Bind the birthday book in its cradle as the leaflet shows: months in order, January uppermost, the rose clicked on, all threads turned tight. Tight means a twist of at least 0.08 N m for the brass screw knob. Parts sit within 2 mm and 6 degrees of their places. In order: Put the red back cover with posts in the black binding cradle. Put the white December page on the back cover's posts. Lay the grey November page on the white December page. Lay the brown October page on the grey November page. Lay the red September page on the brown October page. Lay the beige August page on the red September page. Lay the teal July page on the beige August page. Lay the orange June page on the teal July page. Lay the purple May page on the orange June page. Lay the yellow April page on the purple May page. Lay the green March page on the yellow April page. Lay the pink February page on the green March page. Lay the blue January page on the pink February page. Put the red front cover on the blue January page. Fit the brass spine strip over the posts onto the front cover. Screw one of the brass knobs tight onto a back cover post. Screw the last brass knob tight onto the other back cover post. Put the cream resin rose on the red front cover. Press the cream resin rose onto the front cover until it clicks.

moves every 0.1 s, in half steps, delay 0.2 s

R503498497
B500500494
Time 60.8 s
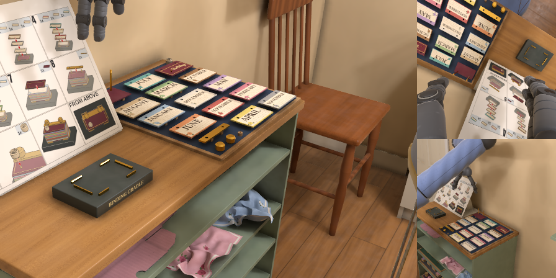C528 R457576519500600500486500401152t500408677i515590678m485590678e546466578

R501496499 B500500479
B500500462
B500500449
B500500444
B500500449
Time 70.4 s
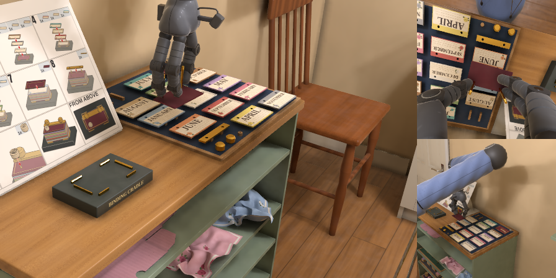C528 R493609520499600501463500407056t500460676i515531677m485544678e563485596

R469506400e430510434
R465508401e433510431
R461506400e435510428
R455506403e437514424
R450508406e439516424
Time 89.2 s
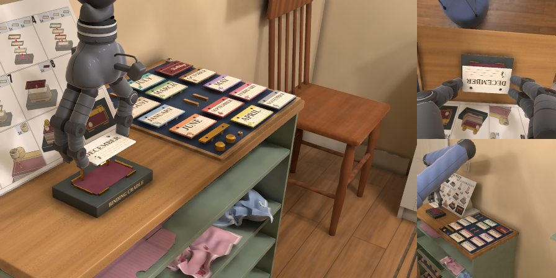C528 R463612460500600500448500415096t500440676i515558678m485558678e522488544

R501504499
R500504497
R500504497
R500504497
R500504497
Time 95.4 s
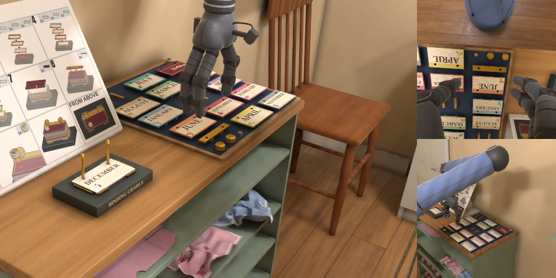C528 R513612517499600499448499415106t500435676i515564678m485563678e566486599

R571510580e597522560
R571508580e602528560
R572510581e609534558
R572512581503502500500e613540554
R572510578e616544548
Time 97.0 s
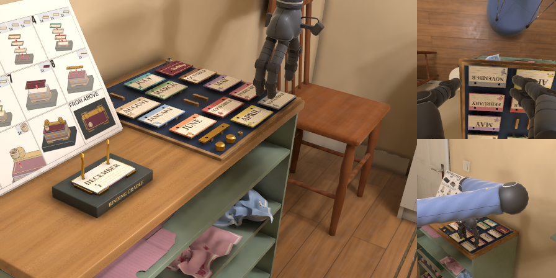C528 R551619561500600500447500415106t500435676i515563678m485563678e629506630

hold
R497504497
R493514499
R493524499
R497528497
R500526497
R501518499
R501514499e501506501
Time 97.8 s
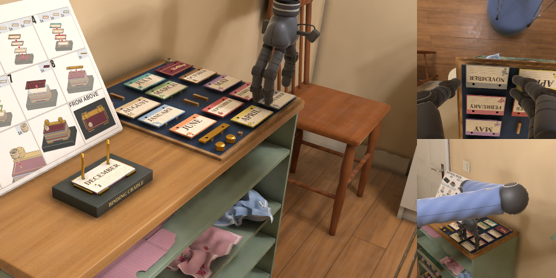C528 R550624561500600500447500415106t500435676i515563678m485563678e625507630

R501508499e503502500
R500502497e504504501
Re504506501
hold
Rt500504500i500495500m500496500
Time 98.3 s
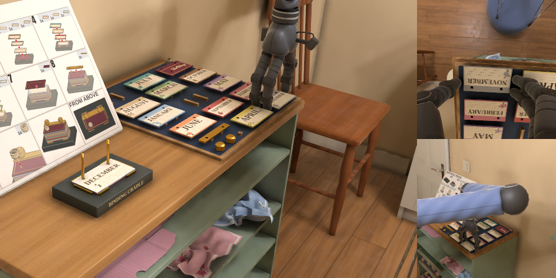C528 R550628561500600500447500415106t500435676i515563678m485563678e625508630

Rt500505500i500494500m500495500
Ri500494500
R501500499t500503500i500495500m500495500
Rt500499500i500498500m500499500
Rt500502501i500496501m500496501
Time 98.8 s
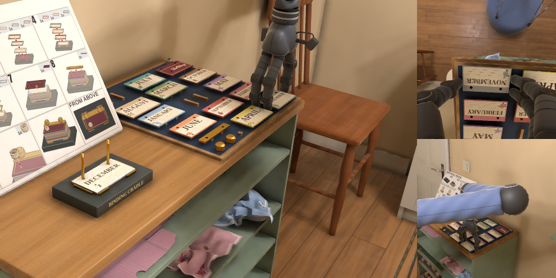C528 R550628561499600500448499415099t500438676i515559677m485561678e625508630

Rt500506501i500494501m500494501
Rt500508501i500493501
Rt500508500i500492500m500493500
Rt500508500
Ri500491500
Rm500494500
hold
R501498499
R503488497
R500474494
R489460482
R477456466
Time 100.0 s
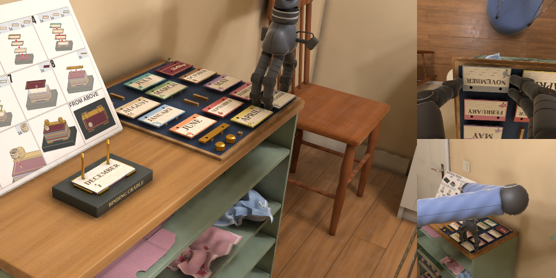C528 R550627561500600500447500415096t500440677i515557678m485558678e625508630

R460466445
R445478426e403460467
R438484417e390458458
R436484413e393464455
R439484413e400472450
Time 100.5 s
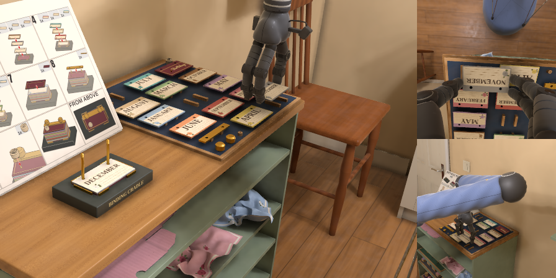C528 R541619551500600500447500415096t500440677i515557678m485558678e610499625

R437482411e404476448
R437482411e408480447
R436484413e411482444
R436484413e416486441
R436484413e420488439
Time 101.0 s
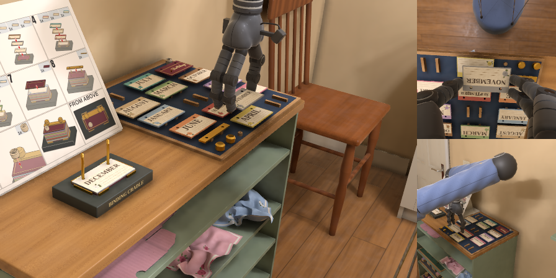C528 R524615528500600501447501415096t500440677i515557678m485558678e580489609

R436482413e423490436
R437482414e427490434
R439484413e431494433
R436484413e433496431
R436484413e437498430
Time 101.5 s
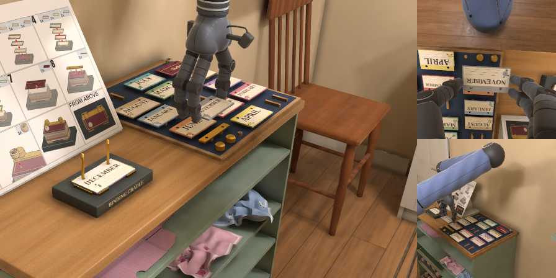C528 R506611505501600501447501415096t500440677i515557678m485558678e557484590

R436486413e438500428
R437492411e439504424
R437494411e441506422
R439498413e445510424
R439500413e448512421
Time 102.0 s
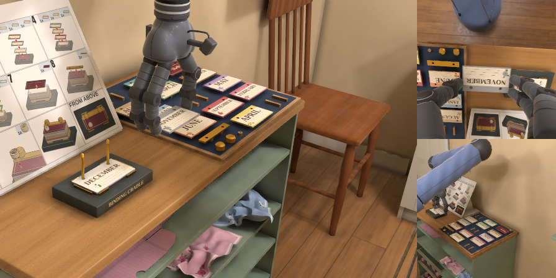C528 R488608482501600501447501415096t500440677i515557678m485558678e539482569

R446504422e455514430
R455504433e463514440
R466502451e474512455
R476502464
R488502478
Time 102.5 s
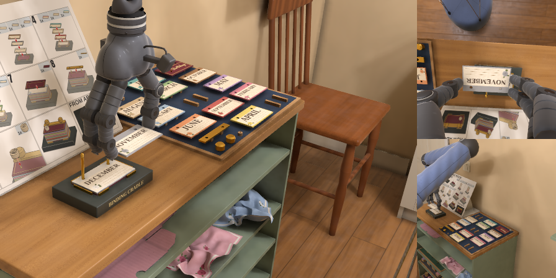C528 R473609462501600501447501415096t500440677i515557678m485558678e526484548

R495500488
R500498494
hold
hold
hold
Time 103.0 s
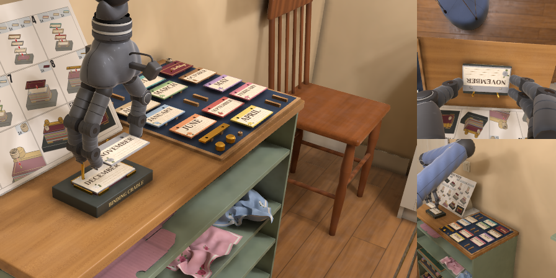C528 R469610457500600500447500415096t500440677i515557678m485558678e523485543

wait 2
R494502500
R489504503
R483502507
R479502511
R479502511
R485504508
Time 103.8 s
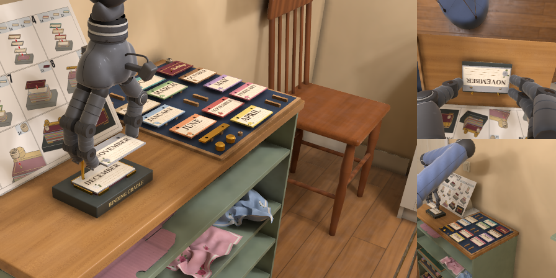C528 R467610458500600500447500415096t500440677i515557678m485558678e522486543

R489502503
R493504502
R497504500
R501504499
R501504499
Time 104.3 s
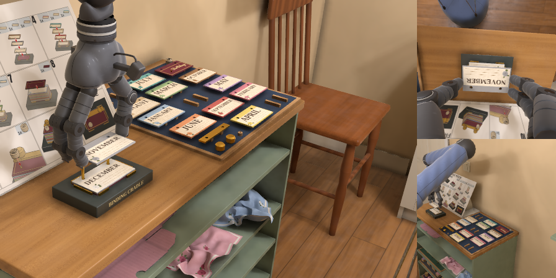C528 R463612460500600500447500415096t500440677i515557678m485558678e522488544

R501504499
R500504497
R500504497e497502497
R500502497
R501500496
